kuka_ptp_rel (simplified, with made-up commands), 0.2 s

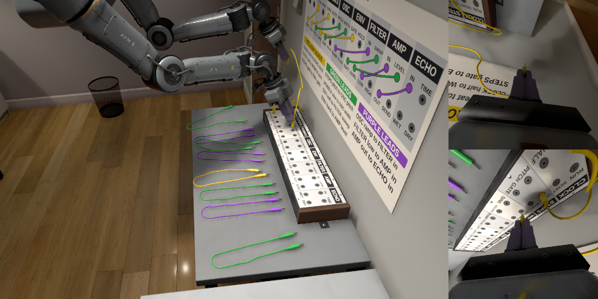R joints 30 -10 -39 52 41 -66 37, 613 -58 105, 42 -24 -88, 58 82 5, 5. L joints 21 -3 -6 84 18 -75 -6, 647 206 210, 50 1 -87, -9 99 -4, 5. Torso joints 669. Base. Camera 340 -974 729, 3 78 -63, 100 -8 -5

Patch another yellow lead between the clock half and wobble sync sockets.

R: PTP_REL {A1 0.06, A2 -0.09, A3 0.22, A4 -0.37, A5 -0.28, A6 0.29, A7 0.14}
R: GRIP(0.2)
L: GRIP(0.4)
